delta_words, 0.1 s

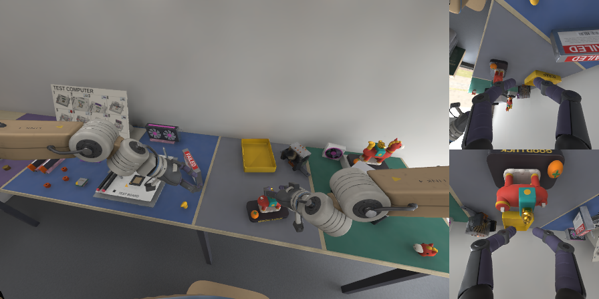R 172 508 320, -13 71 70, -99 -5 -14, 28, tips 0 -22 146, 0 22 147. L -92 483 338, 55 79 28, -47 1 88, 30, tips 0 24 144, 0 -22 144. Base. Camera 659, 0 71 71, 100 0 0

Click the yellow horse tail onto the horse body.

R right 12 up 23 away 30 tipnear 1 open 5t500497500i500503500 L left 22 down 20 near 10 ccw 9 close 3t500503502i500495502 B500500500
